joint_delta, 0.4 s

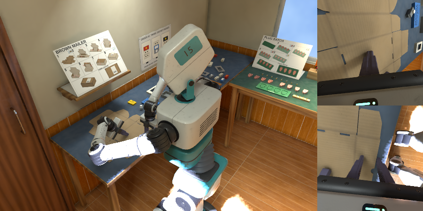R joints 98 17 -119 114 -98 63 9, 353 -48 14, 6 0 -100, -100 2 -6, 43. L joints 65 32 -81 81 -80 56 -145, 504 19 16, -1 -61 -79, -5 -79 61, 0. Torso joints 336. Base. Camera -482 881 1167, 51 -63 -58, -79 -61 -4

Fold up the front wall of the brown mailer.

R506506504490502502485499 L492490490485493499499505 T499 B500500500
